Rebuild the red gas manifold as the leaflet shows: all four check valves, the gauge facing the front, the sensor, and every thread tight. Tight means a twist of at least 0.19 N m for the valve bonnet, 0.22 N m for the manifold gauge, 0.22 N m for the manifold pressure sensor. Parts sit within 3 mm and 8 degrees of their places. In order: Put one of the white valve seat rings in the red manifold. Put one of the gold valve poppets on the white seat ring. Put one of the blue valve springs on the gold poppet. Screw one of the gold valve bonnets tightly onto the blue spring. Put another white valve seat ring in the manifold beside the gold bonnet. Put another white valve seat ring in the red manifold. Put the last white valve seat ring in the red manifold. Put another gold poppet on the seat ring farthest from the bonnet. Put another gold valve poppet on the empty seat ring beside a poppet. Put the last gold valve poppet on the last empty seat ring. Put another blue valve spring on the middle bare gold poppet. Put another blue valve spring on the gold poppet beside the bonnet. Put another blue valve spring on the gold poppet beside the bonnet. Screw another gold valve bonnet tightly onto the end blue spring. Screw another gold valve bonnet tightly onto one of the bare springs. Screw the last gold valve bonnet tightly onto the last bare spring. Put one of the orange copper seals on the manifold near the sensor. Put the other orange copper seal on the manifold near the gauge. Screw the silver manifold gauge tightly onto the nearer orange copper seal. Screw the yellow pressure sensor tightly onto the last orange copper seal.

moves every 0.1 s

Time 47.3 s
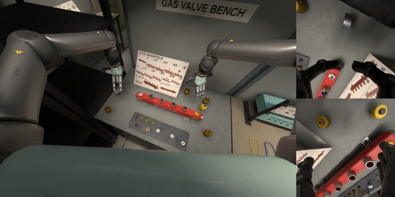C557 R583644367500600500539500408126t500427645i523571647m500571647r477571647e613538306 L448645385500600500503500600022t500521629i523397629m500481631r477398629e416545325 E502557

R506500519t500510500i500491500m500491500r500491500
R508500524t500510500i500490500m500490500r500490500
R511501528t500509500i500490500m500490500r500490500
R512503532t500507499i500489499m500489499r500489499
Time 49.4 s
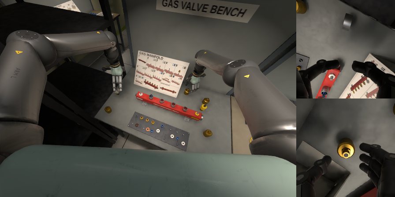C557 R591668390500600500539500408056t500462646i523536647m500536647r477536647e584565320 L448645385500600500503500600022t500521629i523397629m500481631r477398629e416545324 E502557

R503513495t500500499
R501517495
R500517496
R500514497500501500500
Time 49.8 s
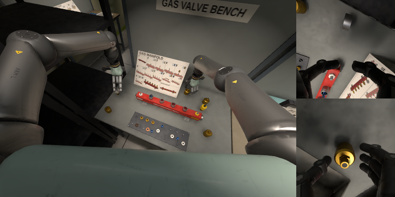C557 R592676390500600500539500408056t500462645i523536646m500536646r477536646e579572319 L448645385500600500503500600022t500521629i523397629m500481631r477398629e416545324 E502557

R499509497
R498504496
hold
hold
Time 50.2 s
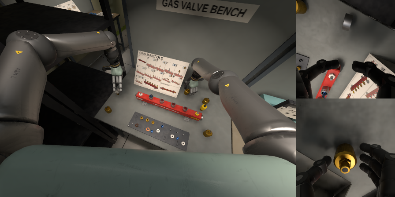C557 R592678390500600500538500408056t500462645i523536646m500536646r477536646e576576319 L448645385500600500503500600022t500521629i523397629m500481631r477398629e416545324 E502557

R500498496
hold
R500498496500499500500t500503500i500497500m500497500r500497500
Rt500507500i500493500m500493500r500493500
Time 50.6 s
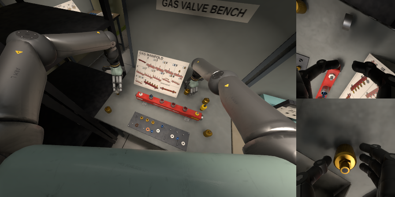C557 R592678390500600499539500408054t500463645i523535646m500535646r477535646e576576319 L448645385500600500503500600022t500521629i523397629m500481631r477398629e416545324 E502557

Rt500510500i500490500m500490500r500490500
Rt500512500i500489500m500489500r500489500
Rt500503500i500499500m500499500r500499500
Rt500511497i500497499m500495499r500497499
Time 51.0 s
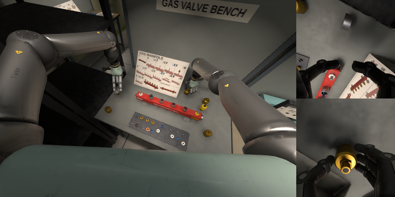C557 R592678390500600500539500408042t500470645i523526647m500529647r477526647e576576319 L448645385500600500503500600022t500521629i523397629m500481631r477398629e416545324 E502557

Rt500522492i500492497m500489496r500492497
Rt500528489i500487496m500484495r500487496
Rt500524490i500490497m500481494
Rt500525490i500491498m500473493r500486496
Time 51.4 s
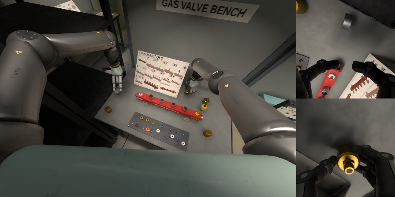C557 R592678390500600499539499408038t500476643i523516643m500531647r477523645e576576319 L448645385500600500503500600022t500521629i523397629m500481631r477398629e416545324 E502557

R499496496t500525490i500494499m500473492r500485496
R499492496
R500482497501501500500i500497499m500473492
R500469497
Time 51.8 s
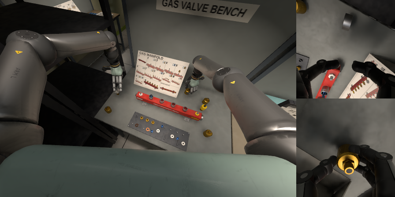C557 R592674390500600500538500408038t500476643i523515644m500531647r477522646e578573319 L448645385500600500503500600022t500521629i523397629m500481631r477398629e416545324 E502557

R498462492
R493462483e539471493
R490464479500499500500
R487464476
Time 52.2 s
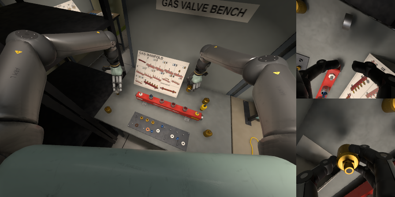C557 R589658384500600501538500408037t500476643i523515644m500531647r477522646e596559316 L448645385500600500503500600022t500521629i523397629m500481631r477398629e416545324 E502557

R480459471
R474454466e526469486 Le504502502
R470454463e518464488
R466455460e510461490
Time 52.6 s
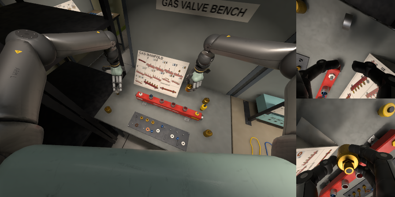C557 R577639369500600501538501408037t500476643i523515644m500531647r477522646e610545309 L448645385500600500503500600022t500521629i523397629m500481631r477398629e416545324 E502557

R462459461499500500500e501462494
R459463463e494466497
R454464464e488468500
R451468465e481471504
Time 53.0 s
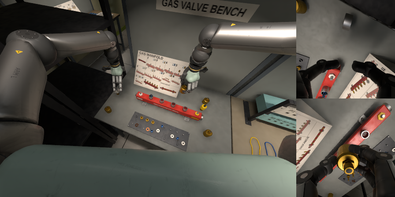C557 R559624354500600501538501408037t500476643i523515644m500531647r477522646e610529306 L448645385500600500503500600022t500521629i523397629m500481631r477398629e416545324 E502557

R447472468e475476508
R444478470e467475510
R441484473e460480514
R439491478e455491518
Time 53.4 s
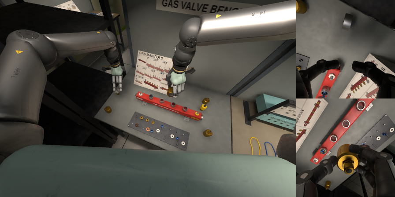C557 R534615343500600500538500408037t500476643i523515644m500530647r477522646e598518309 L448645385500600500503500600022t500521629i523397629m500481631r477398629e416545325 E502557

R437501487e450502521
R438512496e445511522
R448526509e447519520
R459537521
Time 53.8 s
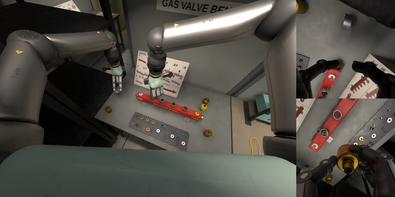C557 R510624344500600500538500408037t500476643i523515644m500530647r477522646e576522318 L449645385500600500503500600022t500521629i523397629m500481631r477398629e417545325 E502557

R475543532
R490545537
R501538534
R506529528
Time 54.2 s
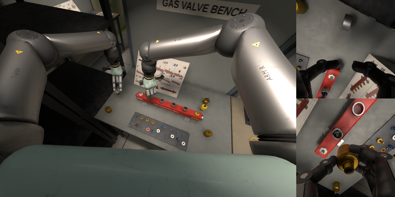C557 R505642359500600500538500408037t500476643i523515644m500530647r477522646e562535322 L449645385500600500503500600022t500521629i523397629m500481631r477398629e417545324 E502557

R506515515
hold
hold
Rt500525491i500498500r500485495
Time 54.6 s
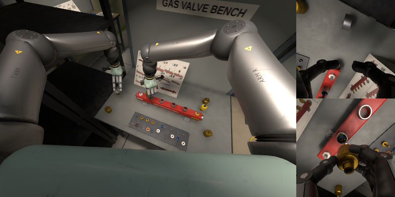C557 R506644362500600500538500408037t500476643i523515644m500530647r477522646e560538323 L449645385500600500503500600022t500521629i523397629m500481631r477398629e416545324 E502557

hold
hold
R503499500
hold
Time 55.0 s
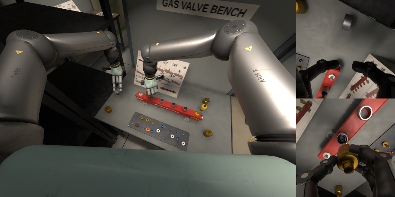C557 R506645362500600500538500408037t500476644i523515644m500530647r477522646e561538323 L449645385500600500503500600022t500521629i523397629m500481631r477398629e417545324 E502557

hold
R502498499
R506501504
R511504510
R510507509
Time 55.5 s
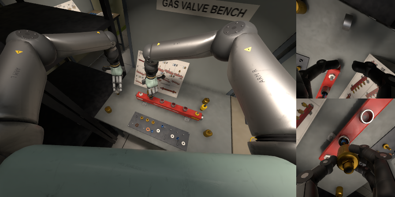C557 R508646365500600500538500408037t500476644i523515644m500530647r477522646e561539323 L449645385500600500503500600022t500521629i523397629m500481631r477398629e417545324 E502557

R508508506
R504508501
R501508499
R500508498
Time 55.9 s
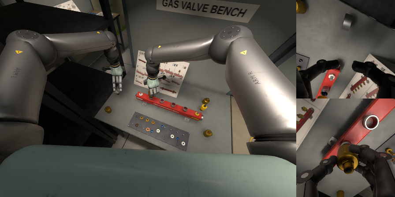C557 R510650366500600500538500408037t500476644i523515644m500530647r477522646e561542324 L448645385500600500503500600022t500521629i523397629m500481631r477398629e416545324 E502557

R501507498
R501507499
R501508499
R501508499
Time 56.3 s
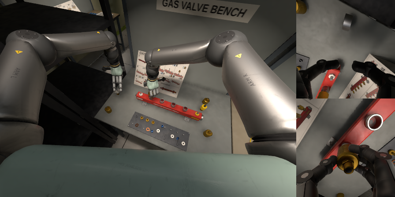C557 R510654367500600500538500408037t500476644i523515644m500530647r477522646e560545324 L448645385500600500503500600022t500521629i523397629m500481631r477398629e416545324 E502557

R501507498
R501505498
R501502498500503500500
R501500498499522500500
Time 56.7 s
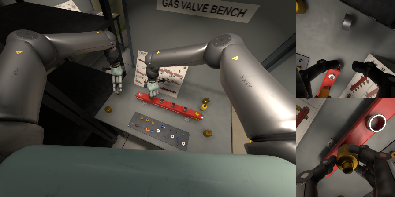C557 R510657367500600500537500407037t500475644i523514644m500530647r477522645e559547324 L448645385500600500503500600022t500521629i523397629m500481631r477398629e416545324 E502557

R501499498500541500500
R501498498500550500500
R501497498500548500500
R500495498500530500500
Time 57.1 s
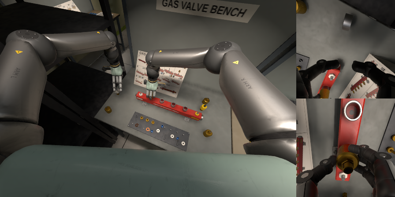C557 R511657366500600499471499404037t500475644i523514644m500530647r477522645e562553324 L448645385500600500503500600022t500521629i523397629m500481631r477398629e416545324 E502557

R500494499501511500500
hold
hold
Rt500524490i500499499
hold
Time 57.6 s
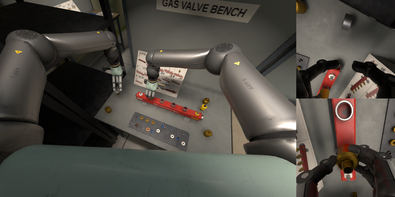C557 R511657366500600500462500407037t500475644i523514644m500530647r477522645e563553324 L448645385500600500503500600022t500521629i523397629m500481631r477398629e416545324 E502557

R499496498t500518494m500480495r500489497
R497499495t500506498i500499500m500493499r500496499
R495502490t500499500i500500501m500501500r500501500
R494502487i500501501
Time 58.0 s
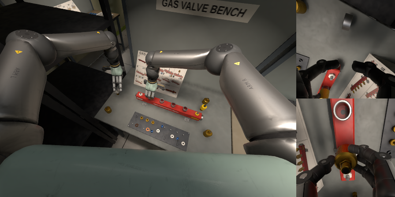C557 R510657365500600501462501408042t500469645i523514644m500529647r477521645e563554324 L448645385500600500503500600022t500521629i523397629m500481631r477398629e416545324 E502557

R495502485i500502500m500502500r500502500
R501502479t500505499i500502500m500503500r500502500
R507502471t500506499i500504500m500504500r500504500
R505502465t500507498i500511501m500507500r500508500
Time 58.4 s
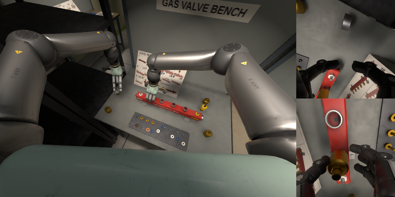C557 R513657357501600501461501408057t500459646i523517645m500533647r477525645e568553323 L448645384500600499503501600022t500521629i523397629m500481631r477398629e416545323 E502557

R496501463t500507498i500518502m500509500r500511501
R483499470t500503499i500519502m500510500r500513501
R476499482t500497499i500517501m500511500r500513501
R475500496t500489500i500515500m500511500r500513500
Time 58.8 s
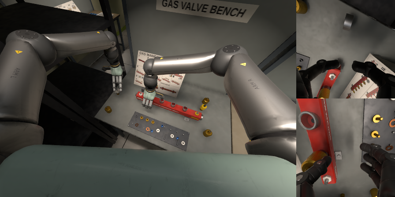C557 R505657349500600501462500408066t500461644i523538647m500545647r477540647e568555324 L448645385500600500503500600022t500521629i523397629m500481631r477398629e416545325 E502557

R477501506t500489500
R485500515t500490501i500506500m500504500
R493500521t500490500i500503500m500500499
R506500524t500489500m500498500
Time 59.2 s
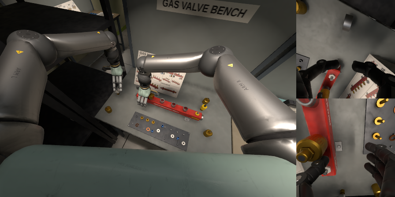C557 R499658355500600500463500407075t500457645i523546647m500550647r477546646e559556324 L449645385500600500503500600022t500521629i523397629m500481631r477398629e417545325 E502557

R517500522t500489500
R527501514t500489500m500498500
R530500503500501500500
R528499490e524497500
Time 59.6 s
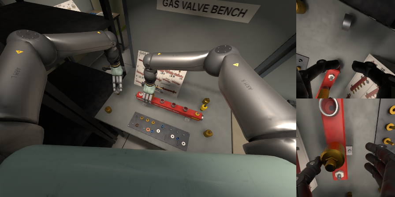C557 R508658360500600500462500407085t500446645i523547647m500548647r477546646e563555323 L449645385500600499503501600022t500521629i523397629m500481631r477398629e417545324 E502557

R521498481e522496500
R510499476t500504500
R499499475t500506500
R487499479t500507500
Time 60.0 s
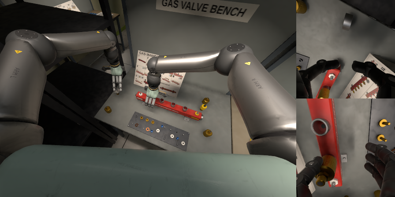C557 R511657351500600500461500408085t500445645i523547647m500548646r477546646e571553324 L448644385500600500503500600022t500521629i523397629m500481631r477398629e416544324 E502557

R478499484t500509500
R471499495t500509500
R467499507t500506500
R475499519
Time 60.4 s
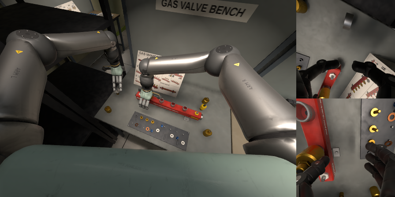C557 R500657350500600500461500408071t500459644i523547647m500548646r477546646e563555325 L448644385500600500503500600022t500521629i523397629m500481631r477398629e416545326 E502557

R489500526t500495500
R504501526t500493500
R517500521t500492500
R526499513t500491500
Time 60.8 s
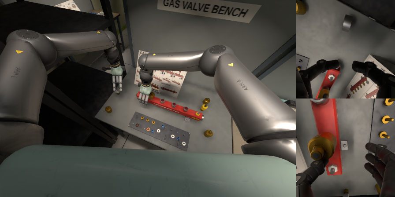C557 R502657359499600500463500407076t500454645i523547647m500548646r477546646e560555324 L449645385500600499503501600022t500521629i523397629m500481631r477398629e418545324 E502557

R532499503t500491500
R530499490
R521499481
R509499477t500503500
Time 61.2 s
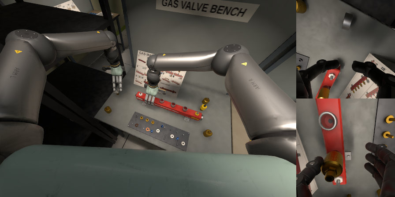C557 R511658355500600500462500407084t500446644i523547647m500548646r477546646e568554324 L448644385500600500503500600022t500521629i523397629m500481631r477398629e416544324 E502557

R498499475t500504501e504497500
R487499479t500506501e493498501
R478499485t500507501e485503501
R471498495t500508501
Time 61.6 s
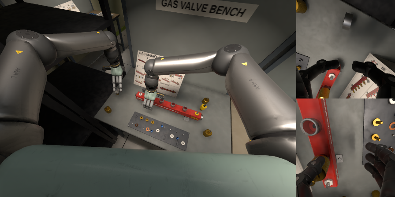C557 R507658348501600500460500408078t500452645i523547647m500548646r477546646e568554324 L448645385500600500503500600022t500521629i523397629m500481631r477398629e415545325 E502557

R468498508
R477500520t500499500
R489501526t500495500
R504501526t500493499
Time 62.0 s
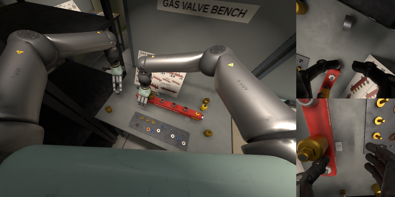C557 R499658356500600500462500408072t500458645i523547647m500548646r477546646e560555324 L449645385501600500503500600022t500521629i523397629m500481631r477398629e418545325 E502557

R517500522t500491499
R526499513t500491499
R531499506t500491499
R525499507t500496500
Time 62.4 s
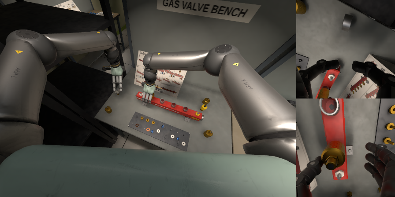C557 R508658361500600500463500407082t500448644i523547647m500548646r477546646e563554324 L449645385500600499503501600022t500521629i523397629m500481631r477398629e417545324 E502557

R514499513t500500501
R506499512t500503500
R502499507t500504500
R501499504
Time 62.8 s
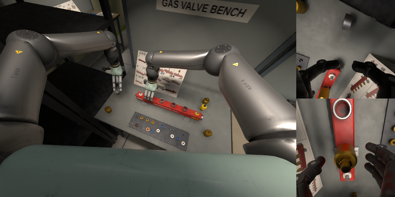C557 R510658366500600500462500407080t500450645i523547647m500548646r477546646e563554324 L448645385500600500503500600022t500521629i523397629m500481631r477398629e417545324 E502557

hold
R502499499
hold
hold
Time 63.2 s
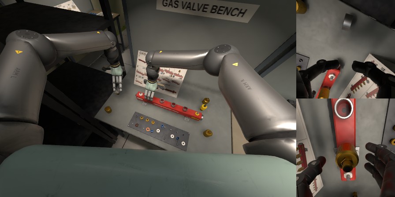C557 R510658366500600500462500407079t500451645i523547647m500548646r477546646e562554324 L448645385500600500503500600022t500521629i523397629m500481631r477398629e416545324 E502557

hold
hold
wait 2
R501499498
hold
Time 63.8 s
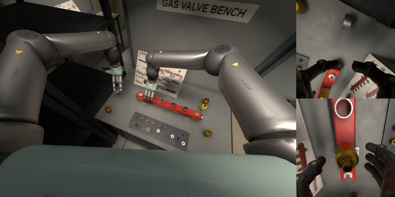C557 R510658366500600500462500407079t500451645i523547647m500548646r477546646e563554324 L449645385500600500503500600022t500521629i523397629m500481631r477398629e416545324 E502557

hold
R500500496
R500500491
R503499479
R507498467
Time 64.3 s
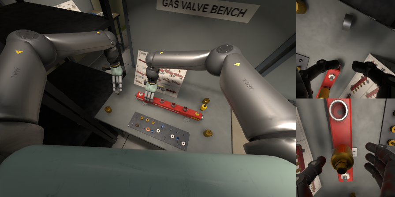C557 R510658362500600500462500407079t500451645i523547647m500548646r477546646e566554324 L449645385500600500503500600022t500521629i523397629m500481631r477398629e417545324 E502557

R506499466
R499499471
R488499476t500505501e496501500
R479499482t500507501e486501501
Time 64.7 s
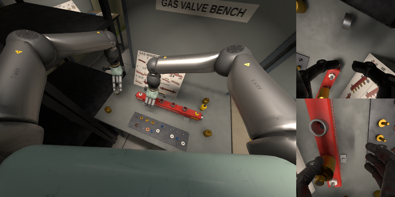C557 R510658350500600500461500408083t500447644i523547647m500548646r477546646e570555323 L448645385500600500503500600022t500521629i523397629m500481631r477398629e415545324 E502557

R472499492t500507501e476500502
R469499504t500505500e472501501
R475500516
R486500522t500497500
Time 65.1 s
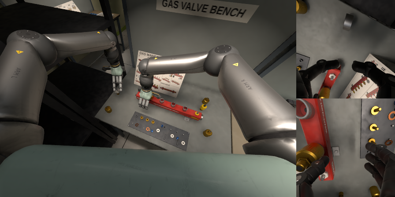C557 R500658351500600500461500408072t500458645i523547647m500548646r477546646e561555325 L449645385500600500503500600022t500521629i523397629m500481631r477398629e417545325 E502557

R499500524t500494500
R510500523t500493500
R521500516t500491500
R527499509t500491500
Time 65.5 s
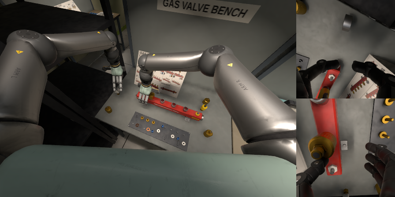C557 R501658359499600500463500407076t500454645i523547647m500548646r477546646e560555324 L449645385500600500503500600022t500521629i523397629m500481631r477398629e418545324 E502557

R531500498t500493500
R527499487
R518499479t500502500
R508499479t500504500
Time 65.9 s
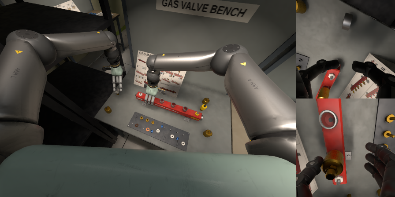C557 R511658356500600500462500407084t500446645i523547647m500548646r477546646e569554323 L448645385500600500503500600022t500521629i523397629m500481631r477398629e416545324 E502557

R504499497t500505500
R504499516t500505500
R499500526t500505500
R494500525t500502500
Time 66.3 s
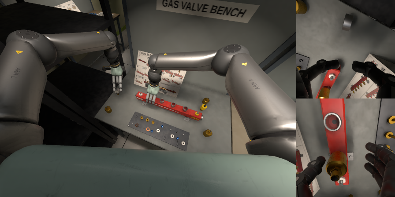C557 R512658361500600500462500407080t500450645i523547647m500548646r477546646e568554324 L448645385500600500503500600022t500521629i523397629m500481631r477398629e417545325 E502557

R494499516
R496499509
R499499503
R500499500
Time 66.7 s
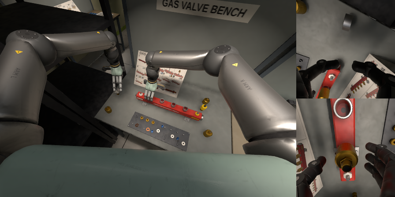C557 R510658366500600500462500407079t500451645i523547647m500548646r477546646e563555324 L449645385500600500503500600022t500521629i523397629m500481631r477398629e417545324 E502557

hold
hold
R501500499500476500500t500501500i500498500m500498500r500498500
R500500498500452501500t500505500i500495500m500495500r500494500e491487501
